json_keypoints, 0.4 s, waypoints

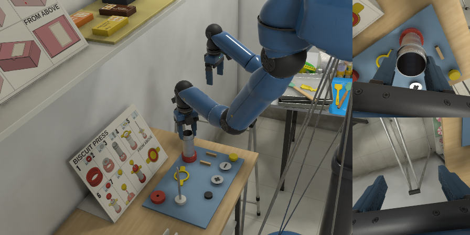R 560 -306 269, 0 0 -100, 0 100 0, 94. L 539 -4 148, 0 0 -100, -62 -78 0, 50. Base. Camera -199 1106 1165, 48 -67 -57, -84 -53 -8
{"right": {"points": [559.8, -306.4, 389.4, 559.7, -363.4, 269.4, 559.7, -249.4, 269.4]}, "left": {"points": [538.9, -4.6, 268.3, 516.8, -31.6, 148.3, 560.6, 23.2, 148.4]}, "base": [0.0, 0.0, 0.000]}

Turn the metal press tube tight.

{"right": {"points": [560.0, -306.3, 389.1, 560.0, -363.3, 269.1, 560.0, -249.3, 269.1]}, "left": {"points": [538.5, -4.6, 264.0, 510.2, -18.7, 143.8, 567.6, 10.0, 144.1]}, "base": [0.3, 0.2, 0.000]}
